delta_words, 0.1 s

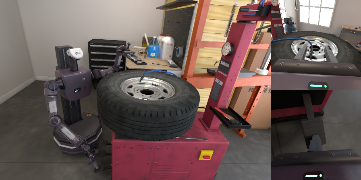R -273 1257 950, 50 82 -28, -14 -24 -96, 0. L 1 329 1425, 43 10 -90, -90 -2 -43, 54. Camera 1398, 3 43 90, 100 -6 0

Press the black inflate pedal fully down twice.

R right 1 down 4 away 1 tipaway 0 L right 1 near 1 tipaway 0
